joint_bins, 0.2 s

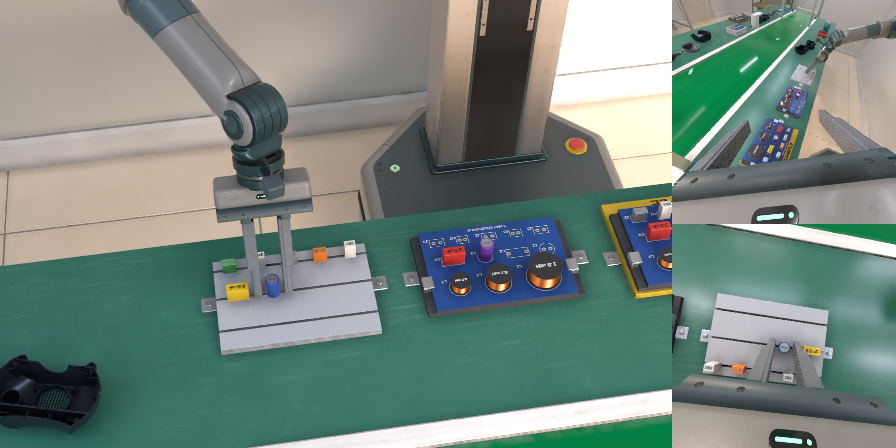R joints 64 78 -84 108 -115 56 38, 567 -509 35, 36 -1 -93, 0 -100 0, 32. L joints 43 46 -14 119 -80 85 -1, 547 189 312, 19 -79 -58, -86 -42 29, 128. Torso joints 666. Base. Camera 1511 -536 1306, -63 8 -77, 15 99 -2

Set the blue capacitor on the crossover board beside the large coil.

128 128 128 128 128 128 128 0 128 128 128 128 128 128 128 255 128 128 128 128
